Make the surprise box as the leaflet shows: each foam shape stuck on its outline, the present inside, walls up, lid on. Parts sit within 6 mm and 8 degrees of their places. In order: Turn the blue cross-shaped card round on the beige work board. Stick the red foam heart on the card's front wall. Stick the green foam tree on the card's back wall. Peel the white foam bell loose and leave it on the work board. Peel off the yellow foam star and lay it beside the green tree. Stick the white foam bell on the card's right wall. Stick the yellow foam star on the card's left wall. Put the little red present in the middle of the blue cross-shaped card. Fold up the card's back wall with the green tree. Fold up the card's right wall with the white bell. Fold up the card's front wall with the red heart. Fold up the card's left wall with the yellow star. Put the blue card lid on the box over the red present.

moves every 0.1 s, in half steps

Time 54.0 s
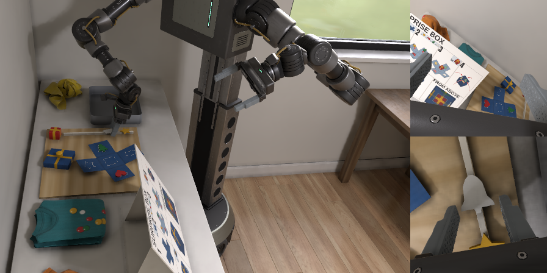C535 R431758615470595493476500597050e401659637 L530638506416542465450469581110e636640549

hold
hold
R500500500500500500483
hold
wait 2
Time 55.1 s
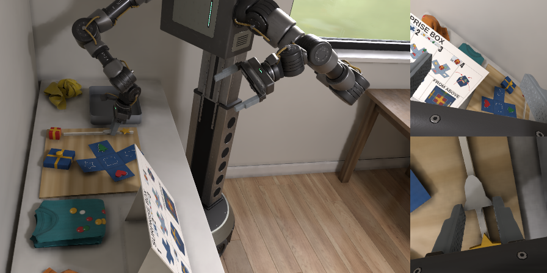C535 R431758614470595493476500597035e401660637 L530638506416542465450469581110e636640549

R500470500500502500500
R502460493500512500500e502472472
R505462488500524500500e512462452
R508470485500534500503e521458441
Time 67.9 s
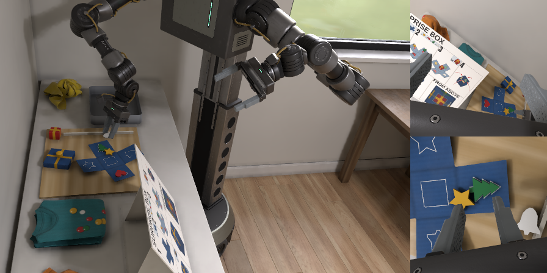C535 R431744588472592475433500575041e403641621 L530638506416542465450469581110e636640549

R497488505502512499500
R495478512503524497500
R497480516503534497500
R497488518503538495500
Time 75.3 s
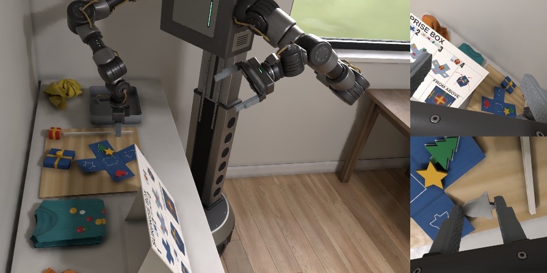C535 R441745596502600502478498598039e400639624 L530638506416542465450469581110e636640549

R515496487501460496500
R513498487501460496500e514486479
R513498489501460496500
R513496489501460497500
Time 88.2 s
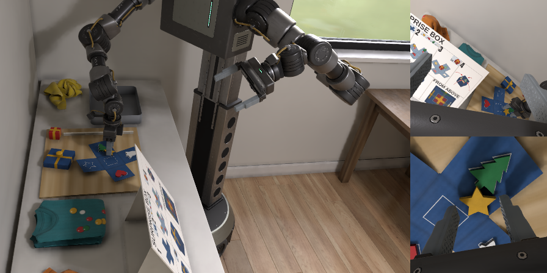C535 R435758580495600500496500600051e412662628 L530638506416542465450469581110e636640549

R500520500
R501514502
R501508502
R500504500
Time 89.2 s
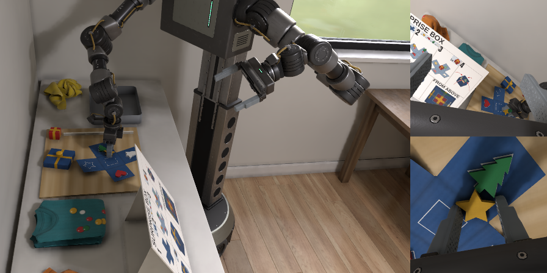C535 R435760580495600500496500600040e413663628 L530638506416542465450469581110e636640549

hold
hold
R500488500
R497472499
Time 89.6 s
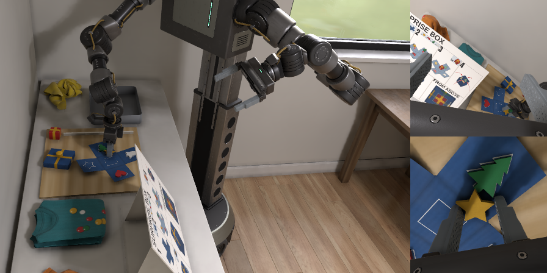C535 R435760580495600500496500600040e413663628 L530638506416542465450469581110e636640549

R493454490500490500500
R488446481500478500500
R481448466500470500500
R476462459500464500500
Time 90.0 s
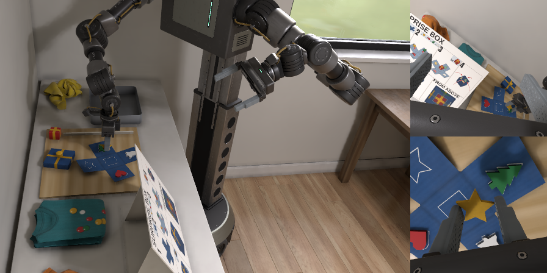C535 R432750576495600499483500599039e409657626 L530638506416542465450469581110e636640549

R473472456500462500500
R470478453500462500500
R470484451500462500500
R469492449500462500500
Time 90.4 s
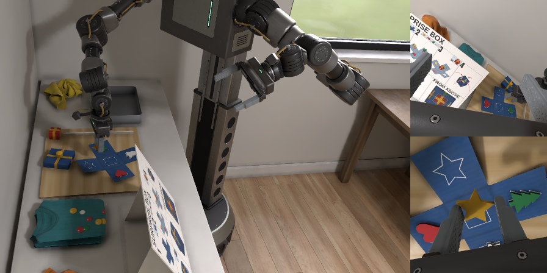C535 R426745566495600498454500589039e411650620 L530638506416542465450469581110e636640549

R469500449500462500500
R471510450500462500500
R476524459498466501500
R483534472498472501500
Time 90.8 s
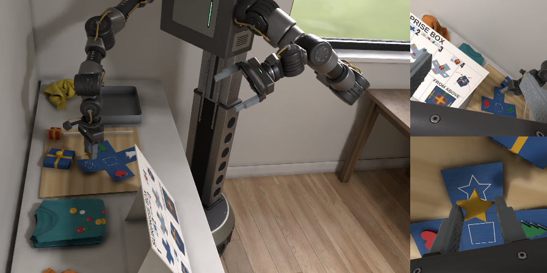C535 R420748557496600497434500575039e420648612 L530638505416542465450469581110e636640549

R489526487498484501500
hold
hold
hold
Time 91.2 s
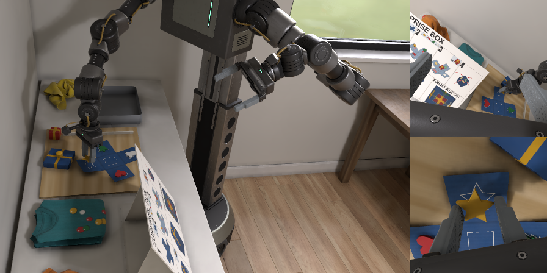C535 R419750555496600496430500571039e425649610 L530638506416542465450469581110e636640549

hold
R500504500500498500500
R499522503500494500500
R499538504500492500500
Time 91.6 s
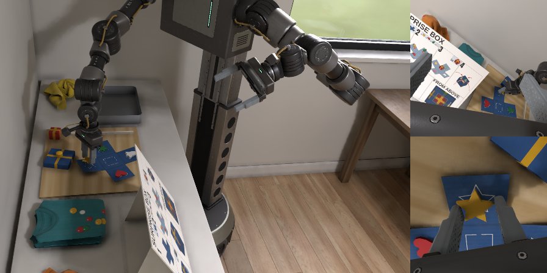C535 R419752555496600496429500570039e426650610 L530638506416542465450469581110e636640549

R499540504500494500500e559530487
R500528500e563524486
R500520500e554520491
R499514498e542516495
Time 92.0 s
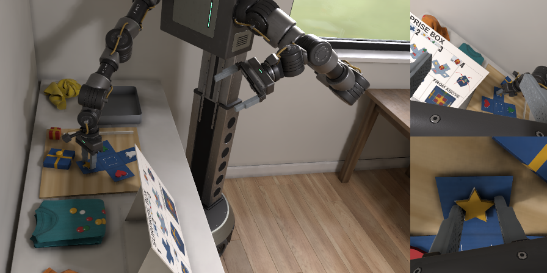C535 R419759556497600496427500568039e438655608 L530638506416542465450469581110e636640549

R499510498
hold
hold
R500502500500500500510
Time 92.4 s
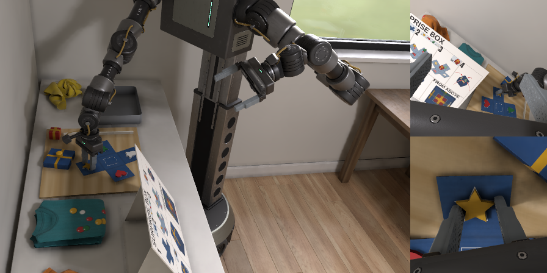C535 R419760556497600496427500568039e441657608 L530638506416542465450469581110e636640549

hold
R500500500
hold
hold
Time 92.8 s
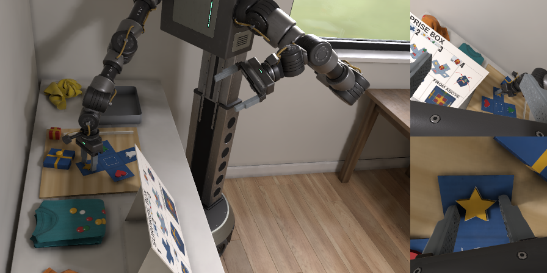C535 R419760556497600496427500568049e441657608 L530638506416542465450469581110e636640549

R499496503e481490500
R498490501e470484499
R495484491e498490494
R493484483e522498491
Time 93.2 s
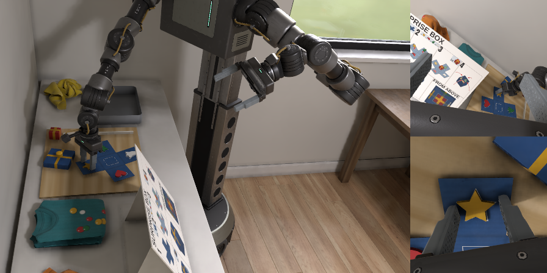C535 R418758555497600496427500568049e438655608 L529638506416542465450469581110e636640549

R495488485e519500494
Re505498496
hold
R498500501500500500464
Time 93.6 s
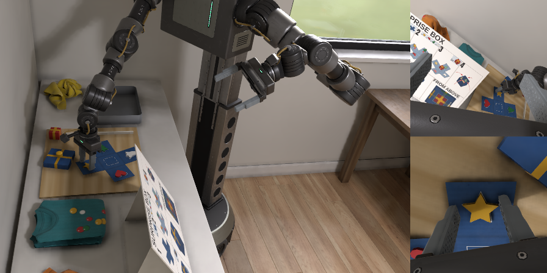C535 R418757553497600496427500568049e441655607 L530638506416542465450469581110e636640549

hold
hold
hold
hold
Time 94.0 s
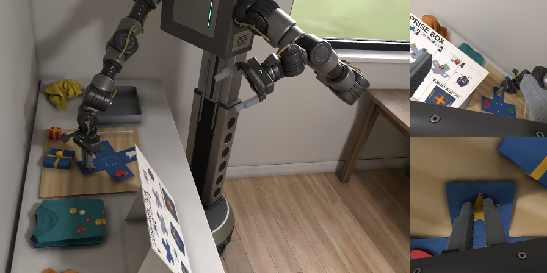C535 R418757553497600496427500568013e441655607 L530638506416542465450469581110e636640549

hold
hold
Re489494499
Re480488498
Re479486499
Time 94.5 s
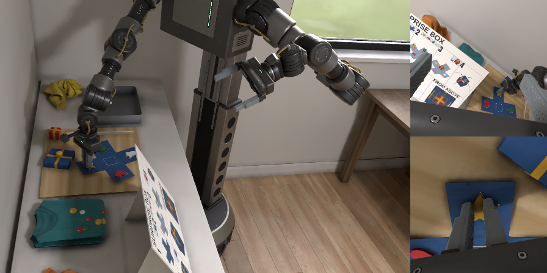C535 R418757553496600496427500568013e439654607 L530638506416542465450469581110e636640549

R499510503
R499518503
R504518501
R503512501e519520507
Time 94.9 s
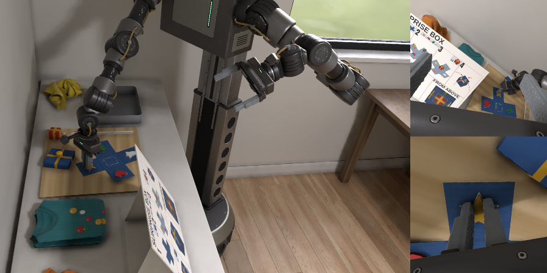C535 R418759554497600496427500568013e441656607 L530638506416542465450469581110e636640549

R503512501
hold
hold
R500496500e488488495
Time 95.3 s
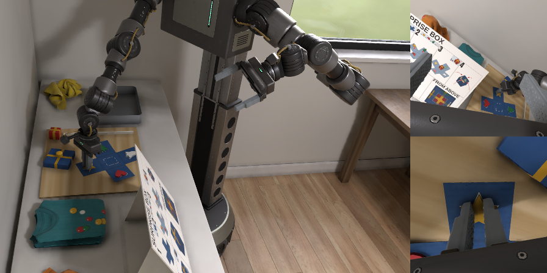C535 R418759554496600496427500569013e442657608 L530638506416542465450469581110e636640549

R499484503500500500540e460468494
R490472509497504505540e409448504
R482462516494508506540e381448522
R476458518490510507540e387458534
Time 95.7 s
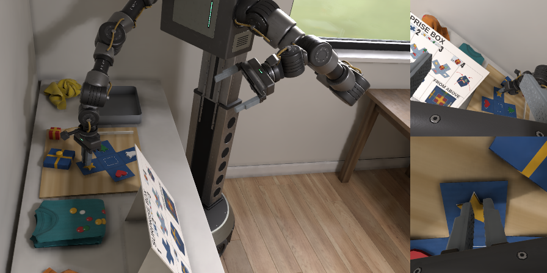C535 R417755555494600494429499570013e426649609 L530638505416542465450469581110e636640549

R467464529487516513540
R458472539483520520540
R451476545480524523540
R451480549480526523536
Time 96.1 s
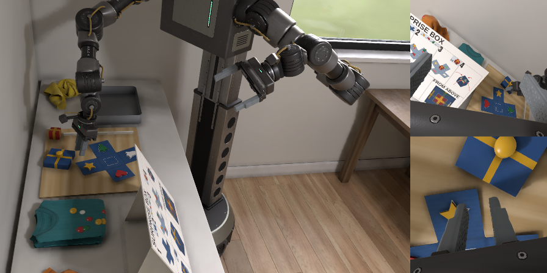C535 R408748562480597485439500579034e407643619 L530638506416542465450469581110e636640549

R450484552483526524500
R448486553485526526500
R446488553485524526500
R446490553486524528500
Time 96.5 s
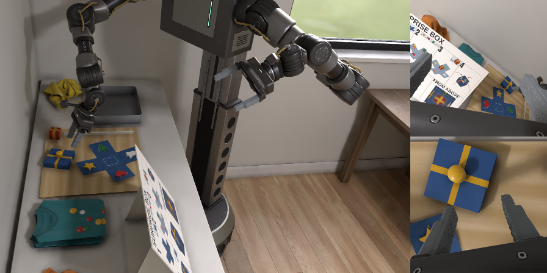C535 R399745571462590480453500588056e398643628 L530638506416542465450469581110e636640549

R446494555488526529500
R448496555490526528500
R447496557491526530500
R447498557493526530500e509530510
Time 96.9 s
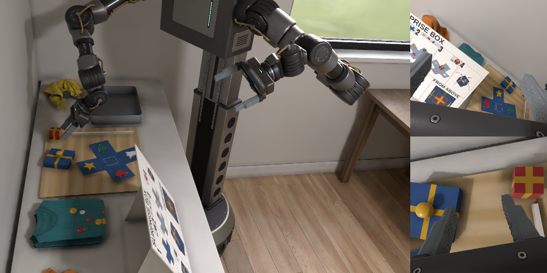C535 R388744583442579481469500595056e397648633 L530638506416542465450469581110e636640549

R447504557493526530500e516536505
R450508554495524531500
R457520548497522528500
R465528541497520524500
